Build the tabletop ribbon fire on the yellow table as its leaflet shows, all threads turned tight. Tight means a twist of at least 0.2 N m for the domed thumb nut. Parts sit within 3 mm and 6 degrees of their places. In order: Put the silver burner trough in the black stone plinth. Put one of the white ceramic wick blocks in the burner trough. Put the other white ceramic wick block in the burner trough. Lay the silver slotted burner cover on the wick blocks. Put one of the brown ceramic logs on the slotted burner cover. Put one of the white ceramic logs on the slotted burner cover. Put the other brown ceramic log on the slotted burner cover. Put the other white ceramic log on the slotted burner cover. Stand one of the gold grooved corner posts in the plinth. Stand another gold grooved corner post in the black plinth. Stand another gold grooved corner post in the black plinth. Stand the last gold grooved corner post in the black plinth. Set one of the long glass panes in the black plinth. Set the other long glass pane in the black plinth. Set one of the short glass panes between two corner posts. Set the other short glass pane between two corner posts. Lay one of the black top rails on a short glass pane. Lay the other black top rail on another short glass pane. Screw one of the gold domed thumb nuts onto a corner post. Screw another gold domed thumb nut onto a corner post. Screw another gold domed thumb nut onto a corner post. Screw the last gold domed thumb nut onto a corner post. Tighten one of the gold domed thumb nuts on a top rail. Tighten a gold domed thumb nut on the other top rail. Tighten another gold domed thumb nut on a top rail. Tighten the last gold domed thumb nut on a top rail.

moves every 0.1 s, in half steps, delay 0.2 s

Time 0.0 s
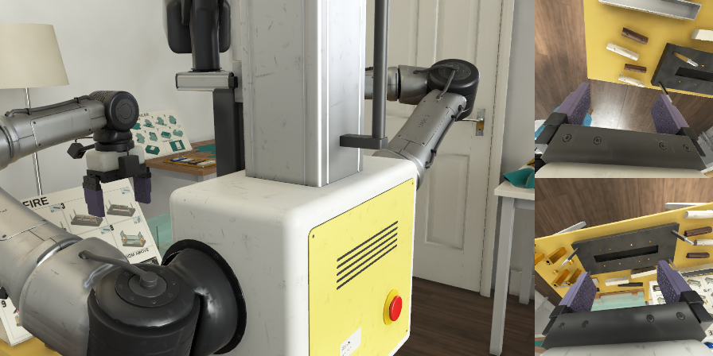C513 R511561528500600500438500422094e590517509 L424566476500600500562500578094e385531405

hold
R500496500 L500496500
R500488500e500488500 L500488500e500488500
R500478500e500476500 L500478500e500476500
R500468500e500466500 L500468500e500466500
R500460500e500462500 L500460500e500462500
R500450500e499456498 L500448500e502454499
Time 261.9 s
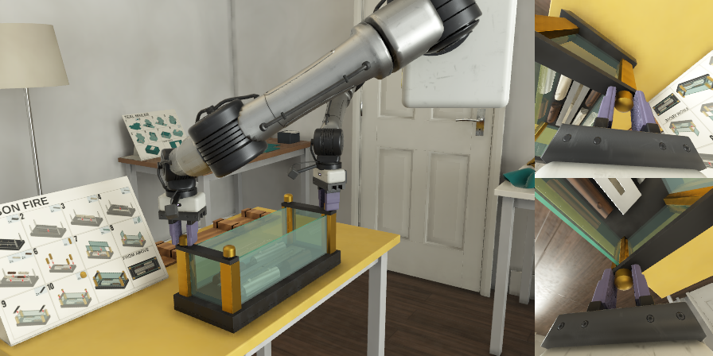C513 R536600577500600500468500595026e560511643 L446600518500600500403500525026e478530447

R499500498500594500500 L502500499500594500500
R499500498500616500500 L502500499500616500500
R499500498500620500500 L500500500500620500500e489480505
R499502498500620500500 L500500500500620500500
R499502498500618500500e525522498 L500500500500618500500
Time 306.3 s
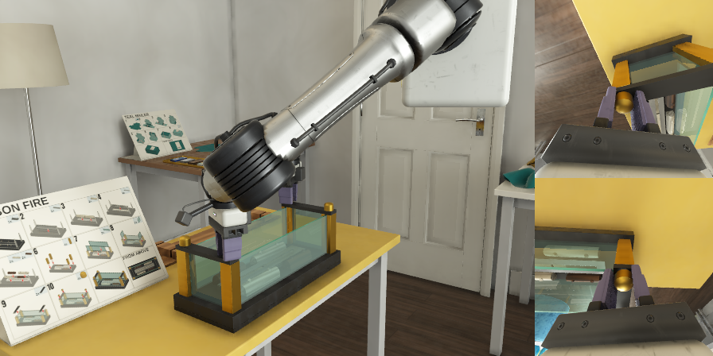C513 R509601599500600500561500579026e567517643 L472601497500600500481500598026e484532419

R499500498500620500500 L502500499500618500500e478468509
R499500498500620500500 L502500499500620500500
R499500498500618500500 L502500499500620500500
R499500498500618500500 L502500499500618500500
R499500498500620500500e509516496 L502500499500618500500e479468513
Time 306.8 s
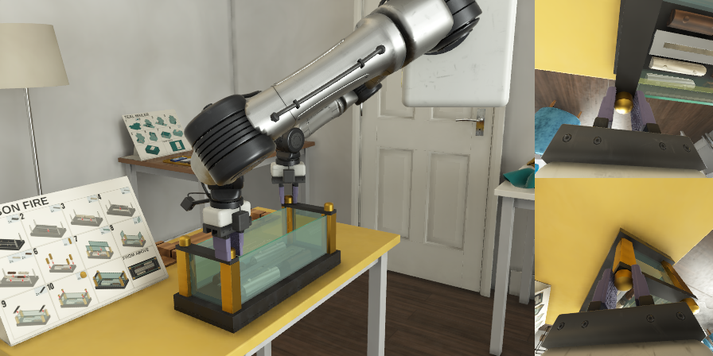C513 R509601599500600500598500480026e571522642 L472601497500600500580500561026e479524421

R499500498500620500500 L500500500500620500500
R499500498500618500500 L500500500500620500500
R499500498500618500500 L499500498500620500500
R499500498500620500500 L499500498500620500500e484468518
R499500498500620500500 L499500498500618500500
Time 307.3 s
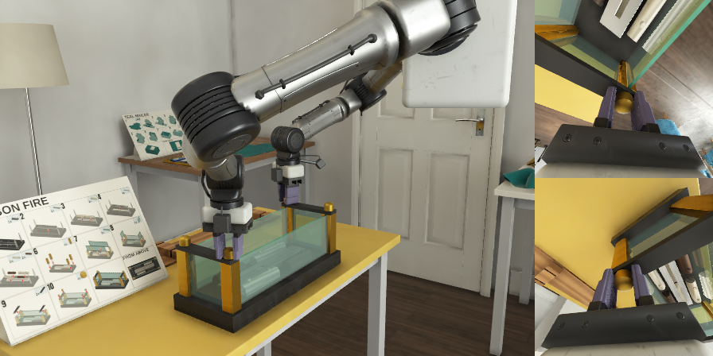C513 R510601599500600500515500401026e574527640 L473601497500600500584500446026e474517425

R499500498500620500500 L500500500501618502500
R499500498500620500500e509518492 L498500501501620502500
R499500498500618500500 L498500501500620500500
R499500498500618500500 L498502501500620500500e486468523
R499500498500620500500 L500500500500620500500
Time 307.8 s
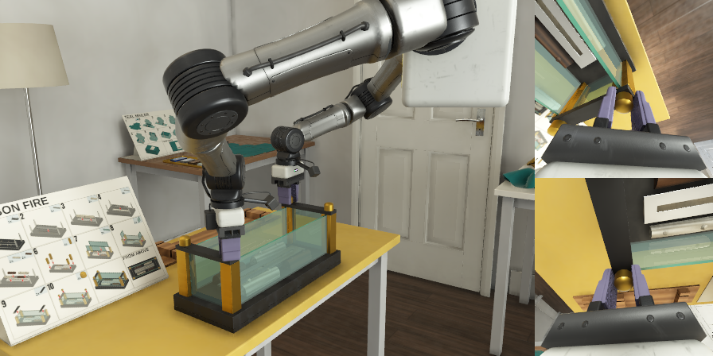C513 R510601599500600500424500434026e578532637 L473601497500600500500500400027e471509429

R499500498500620500500 L500500500501622502500
R500500500500618500500 L500500500500622500500
R500500500500612500500e511522485 L500500500500612500500e490470528
R500502500500572500500 L501500502500570500500
R501502502500528500500 L499500503500528500500
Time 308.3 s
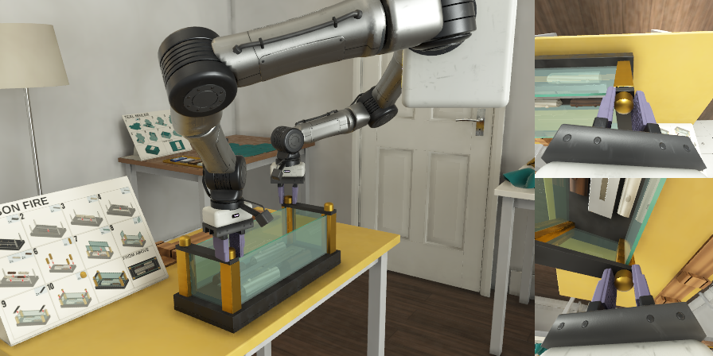C513 R509601598500600500411500546027e582539633 L473601497500600500407500463026e468501436

hold
hold
R500502500500500500524 L500500500500502500524
hold
hold
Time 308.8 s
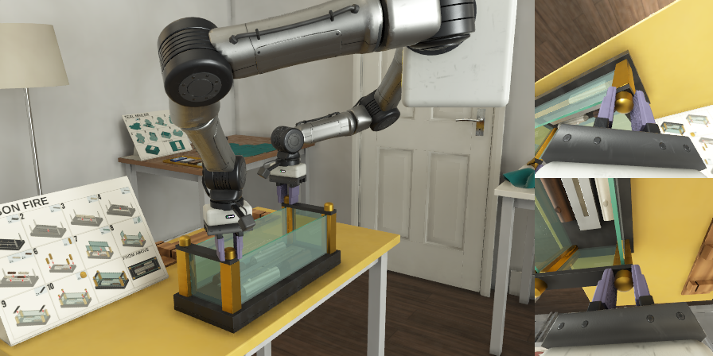C513 R509601598500600500417500556026e582540633 L472601497500600500403500474025e467500437

R500500500
hold
L500500500500500500500
hold
hold
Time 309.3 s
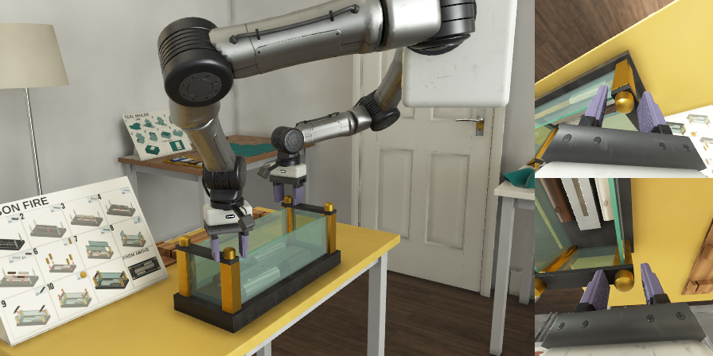C513 R509601598500600500417500556050e582540633 L472601497500600500403500475049e467500437

R500496500500498500500 L500496500500498500500
R500474500500486500500 L500474500500486500500
R500446500500474500500 L500446500500474500500
R498420501500462500500 L498420501500460500500
R500408500500454500500 L500408500500454500500
R500414500500456500500 L500416500500458500500
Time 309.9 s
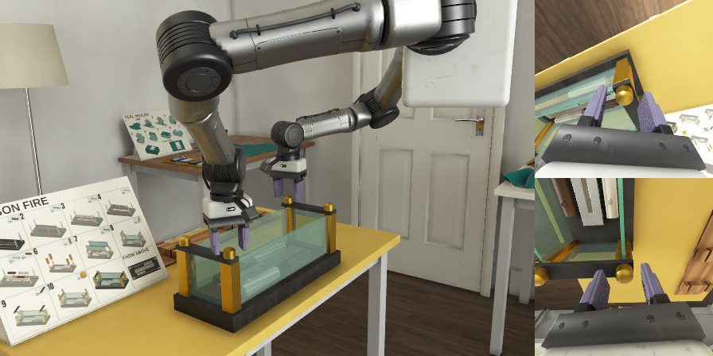C513 R509590598500600500409500541050e582535636 L472590497500600500410500457049e467494433

R500434500501466497500 L500434500500466500500
R501464502501480497500 L502462499499480498500
R500488500
hold
hold
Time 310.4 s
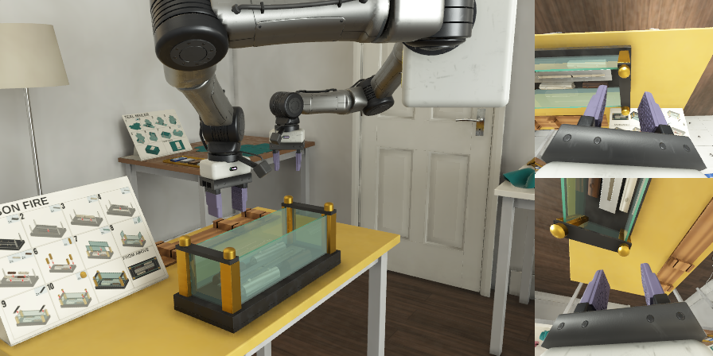C513 R509576599500600500401500516050e580529640 L472576497500600500423500436049e467486428

hold
hold
hold
hold
hold
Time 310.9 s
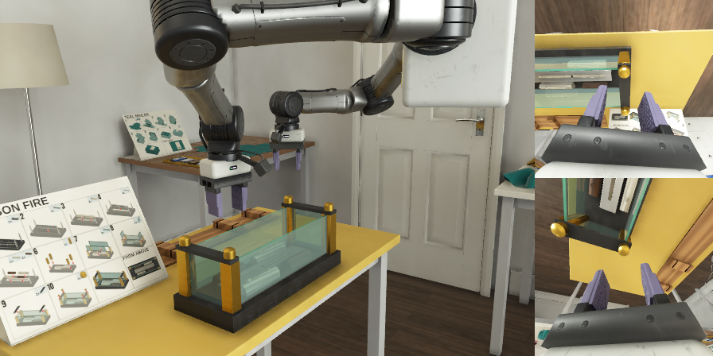C513 R509576599501600500401500516050e580529640 L473576497500600500423500436049e467486428

hold
hold
hold
hold
hold
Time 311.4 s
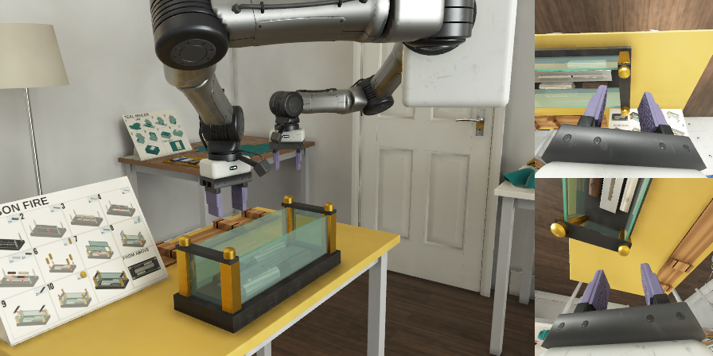C513 R509576599501600500401500516050e580529640 L473576497500600500423500436049e467486428

done
